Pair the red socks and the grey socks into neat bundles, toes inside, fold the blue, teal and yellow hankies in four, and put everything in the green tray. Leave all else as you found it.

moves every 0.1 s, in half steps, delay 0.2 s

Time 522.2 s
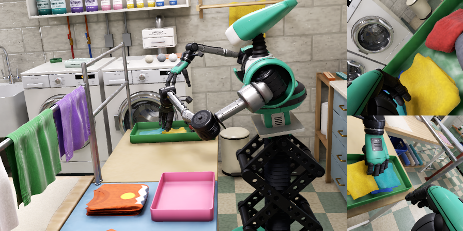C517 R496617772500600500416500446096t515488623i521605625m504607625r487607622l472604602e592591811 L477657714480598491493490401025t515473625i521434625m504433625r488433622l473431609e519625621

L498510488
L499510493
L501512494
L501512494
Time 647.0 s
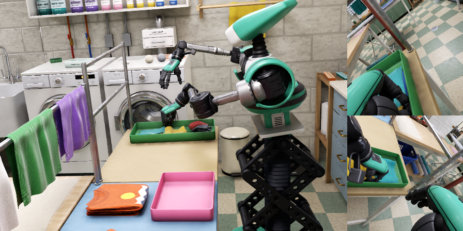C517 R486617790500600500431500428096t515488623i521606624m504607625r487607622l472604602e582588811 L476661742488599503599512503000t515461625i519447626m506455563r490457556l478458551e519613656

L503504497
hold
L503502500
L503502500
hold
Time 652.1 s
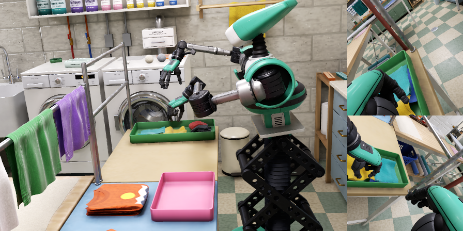C517 R487617790500600500431500428096t515488623i521606624m504607625r487607622l472604602e582588811 L485651741488599503599512503011t515471625i515436625m506456574r490460566l478461560e517609654

L505468491e489464493
L504468489e490470490
L506472488e491476489
L506474488e492478491
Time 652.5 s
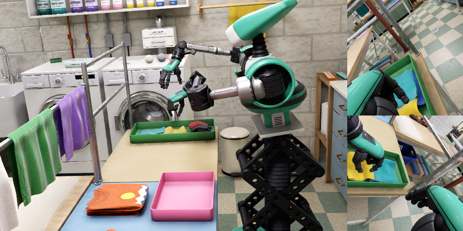C517 R487617790500600500431500428096t515488623i521606624m504607625r487607622l472604602e582588811 L486644739487599503599512503011t515471625i515436625m506456574r490460566l478461560e515602653

L507478489e492476491
L505482491e494478492
hold
L500496497
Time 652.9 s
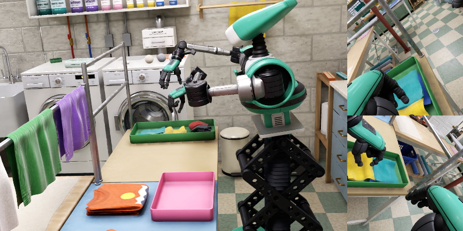C517 R487617790500600500431500428096t515488623i521606624m504607625r487607622l472604602e582588811 L487640737488599503599512503011t515471625i515436625m506456574r490460566l478461560e513597651

hold
hold
L501492489499506498500t500503500i500496501
L501484476499510498500t500509500i500491501e488480466
L500478464499514498500t500514500i500486500e485464456
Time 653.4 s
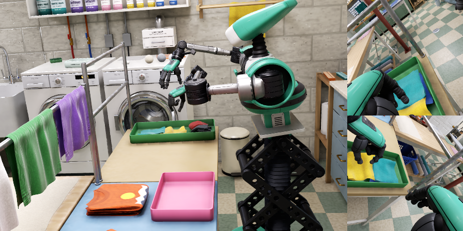C517 R486617790500600500431500428096t515488623i521606624m504607625r487607622l472604602e582588811 L488639737488599503599512503011t515471625i515436625m506456574r490460566l478461560e513596649

L500478459499516498500t500516500i500484500e486468447
L501478456499518496500t500517500i500483500
L498476453499520496500t500517500i500483500
L497476448497522497500t500518499i500483499
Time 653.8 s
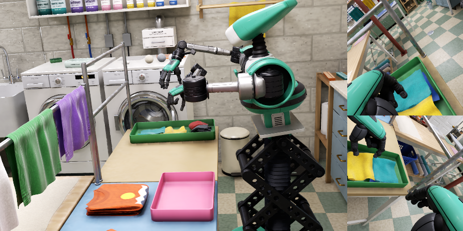C517 R487617790500600500431500428096t515488623i521606624m504607625r487607622l472604602e582587811 L488635729489599503599511493035t515487625i515418626m506456574r490460566l478461560e510591639

L497476446497522497500t500516498i500485498
L499478442498522494500
L497480438499524496500
L496482437497526497500
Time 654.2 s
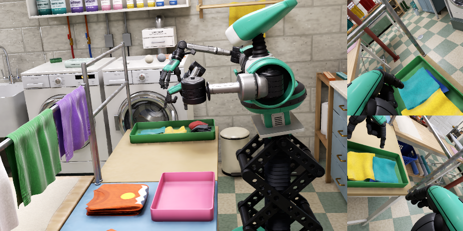C517 R486617790500600500431500428096t515488623i521606624m504607625r487607622l472604602e582588811 L488630719492600504597508477068t515509624i515396624m506456574r490460566l478461560e509590624

L494484435496526498500
L493484434496528498500
L492486432497528497500
L492488432497526497500
